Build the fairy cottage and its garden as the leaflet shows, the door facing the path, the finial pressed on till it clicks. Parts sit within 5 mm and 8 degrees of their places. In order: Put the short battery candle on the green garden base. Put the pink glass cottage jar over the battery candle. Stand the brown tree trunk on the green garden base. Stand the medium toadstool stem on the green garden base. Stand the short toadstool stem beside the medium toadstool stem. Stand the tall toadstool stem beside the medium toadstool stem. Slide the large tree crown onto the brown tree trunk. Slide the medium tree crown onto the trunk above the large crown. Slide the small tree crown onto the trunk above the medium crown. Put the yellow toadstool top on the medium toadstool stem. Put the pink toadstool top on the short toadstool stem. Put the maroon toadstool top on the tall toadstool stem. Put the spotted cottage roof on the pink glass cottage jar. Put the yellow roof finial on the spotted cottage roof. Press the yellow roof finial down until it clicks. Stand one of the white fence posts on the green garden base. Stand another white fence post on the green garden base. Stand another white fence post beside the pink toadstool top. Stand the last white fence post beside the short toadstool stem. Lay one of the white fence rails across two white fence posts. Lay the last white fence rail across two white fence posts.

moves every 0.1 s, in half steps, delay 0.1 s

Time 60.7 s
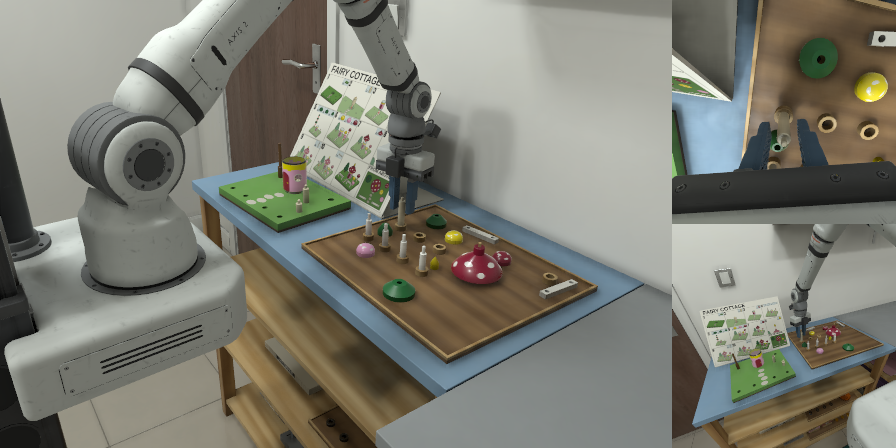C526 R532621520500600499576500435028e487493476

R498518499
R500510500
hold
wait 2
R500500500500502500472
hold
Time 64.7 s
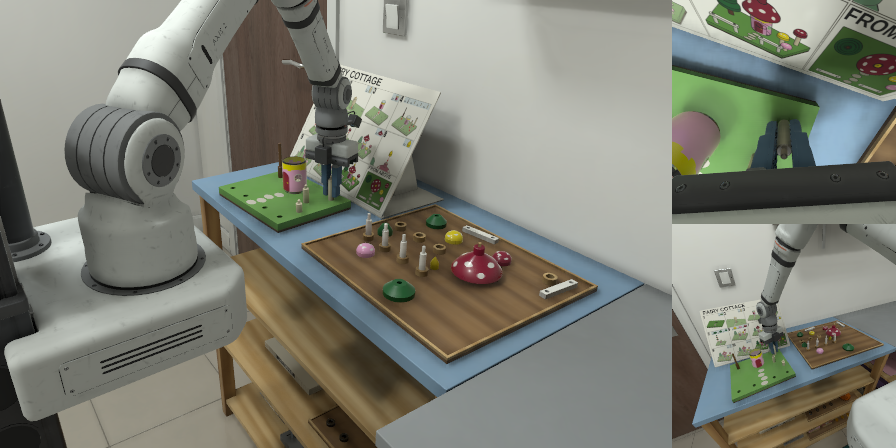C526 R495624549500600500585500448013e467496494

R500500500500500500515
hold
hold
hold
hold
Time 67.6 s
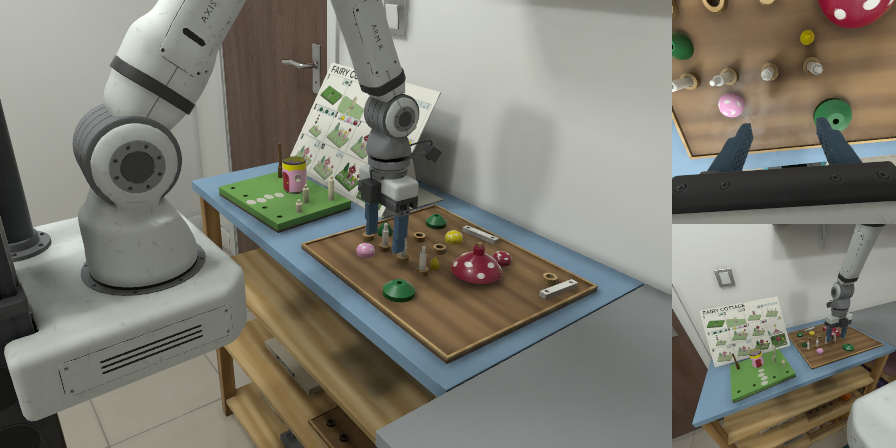C526 R521616469500600500550501414070e485475448

R520524438500512500500
R512522463
R506520480498504499500
R504512493
hold
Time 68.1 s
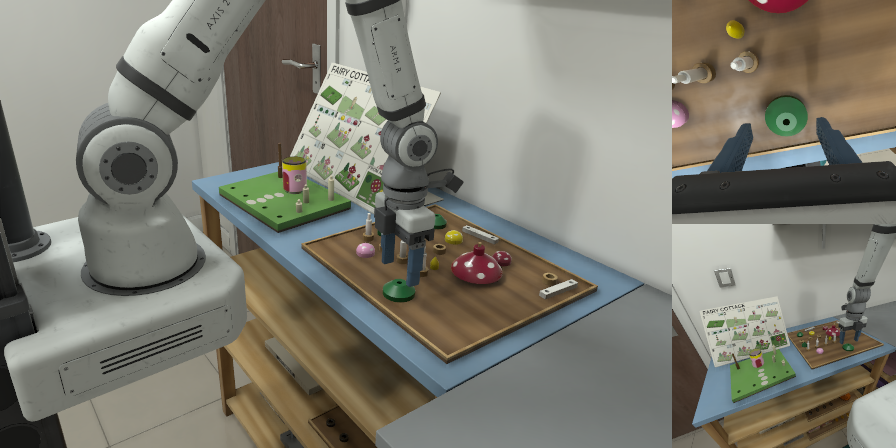C526 R525622458500600500544501410070e490478444

hold
hold
R500514500
R501528498
R501534498
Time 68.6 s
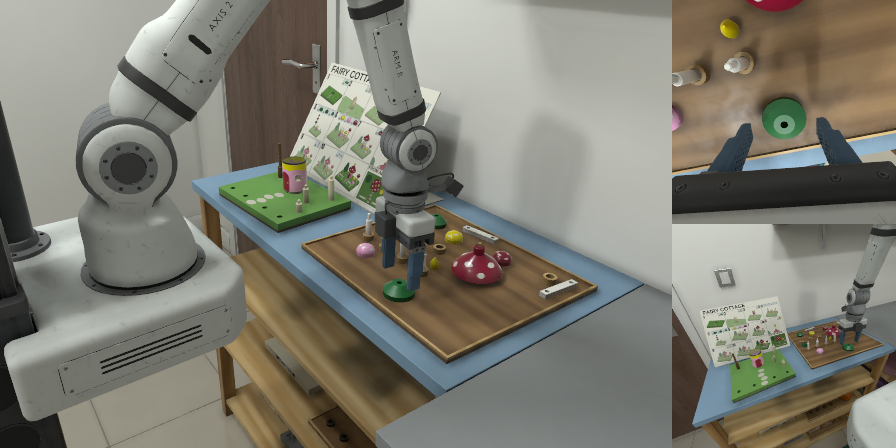C526 R525624458500600500544500410070e491479445

R500532500
R500524500
R500518500
R500510500
hold
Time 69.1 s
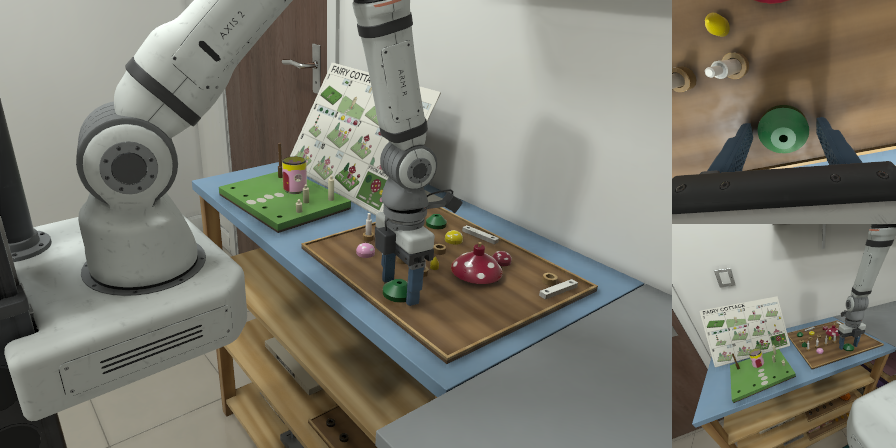C526 R525630458500600500544500410070e496484447

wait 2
R500498500500500500460
R500498500500500500460
R500500500500500500460
R500500500500500500460
R500500500500500500460
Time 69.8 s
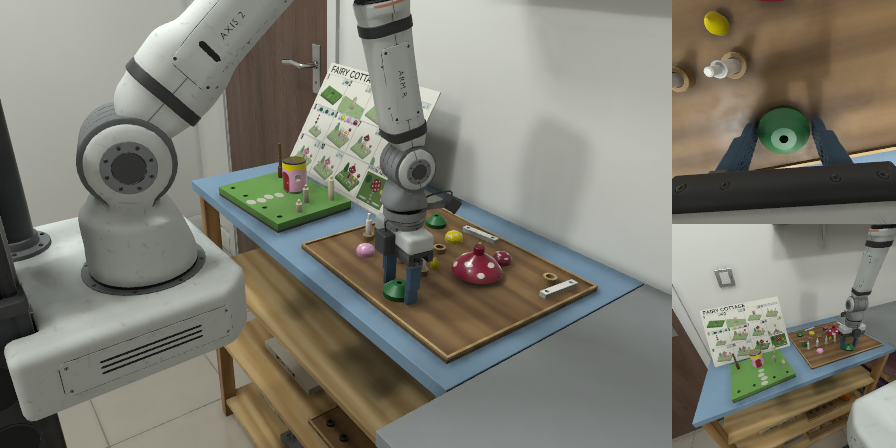C526 R525631458500600500544500410055e497484447

R500500500500500500490
R500500500500500500490
R500500500500500500490
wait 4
R497486505
R492470516500496500500
R479456541500492500500
R465454568500486500500
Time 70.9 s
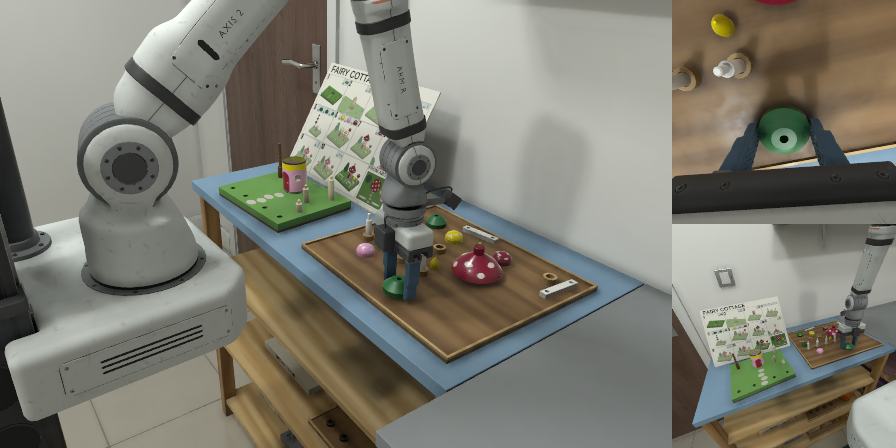C526 R525628459500600500544500410055e495482447

R456458590500484500500
R450464598502482501500
R449468600502480501500
R450472602502480501500
R449474604500480500500
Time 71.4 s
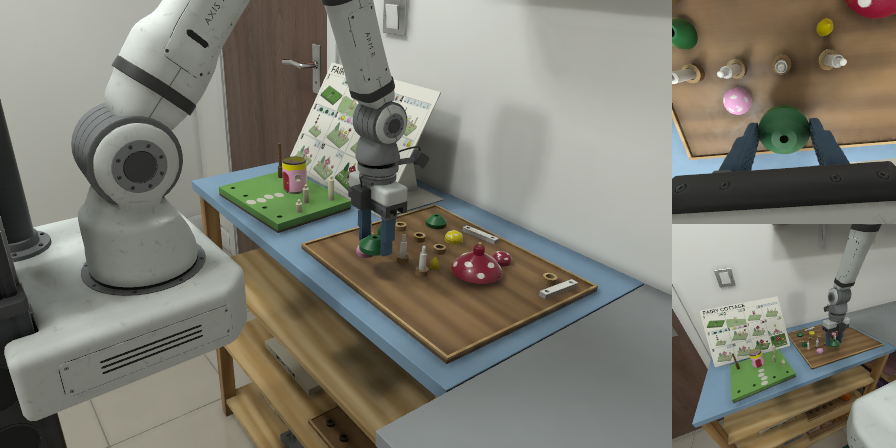C526 R514618479500600500557500417055e481476457

R449476604502480501500
R450476602502480501500
R450476602501480503500
R450474602499480502500
R450474602502480501500
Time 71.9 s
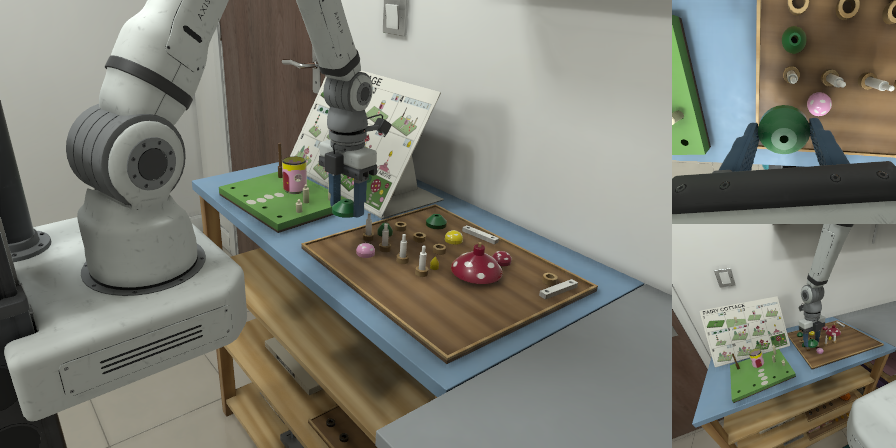C526 R501612505500600500570500428055e469475467

R450476602502482501500
R450476602502482501500
R449476604500480500500
R448474601502480501500
R448474601502480501500
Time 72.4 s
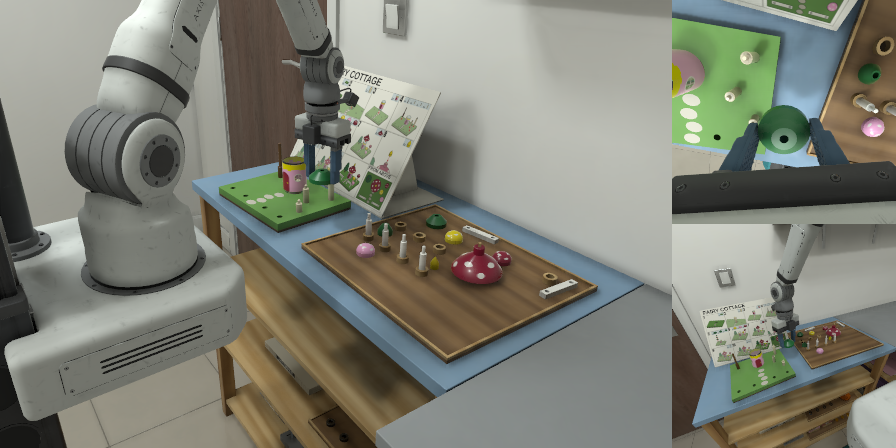C526 R489606531500600499581500441055e460477477

R450476602502480501500
R450476602500480500500
R450476602500480500500
R450478602502480501500
R450482602502480501500
